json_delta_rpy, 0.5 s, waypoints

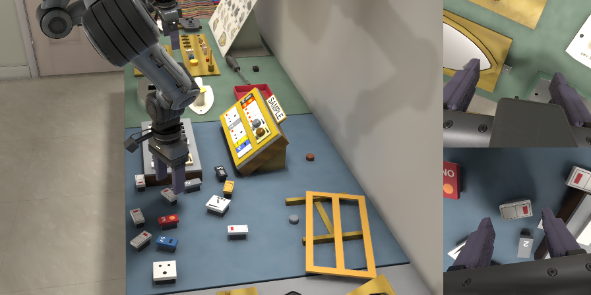R 182 -350 61, 0 0 -100, -45 89 0, 62. L 292 357 151, 10 14 -99, 14 -98 -12, 94. Base. Camera 80 -1340 789, 19 82 -54, 97 -23 0

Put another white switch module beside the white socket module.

{"right": {"position": {"x": -0.5, "y": 0.4, "z": -29.6}, "rotation": {"roll": 0.0, "pitch": 0.0, "yaw": 0.1}}, "left": {"position": {"x": 0.0, "y": 0.0, "z": -0.1}}}
